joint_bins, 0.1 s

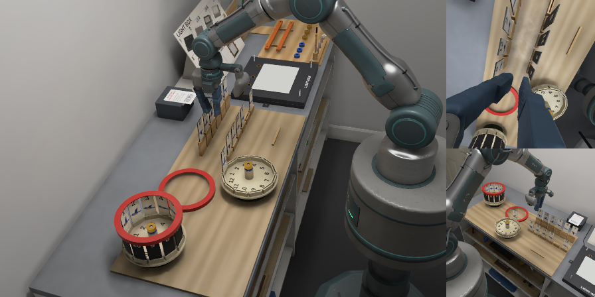R joints 27 39 88 1 54 -99, 574 -276 204, -1 1 -100, -95 31 1, 16. Torso joints 260. Base. Camera 455 1032 1175, 6 -75 -65, -100 -2 -7

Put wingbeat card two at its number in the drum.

134 135 113 128 136 122 45 128 128 128 128
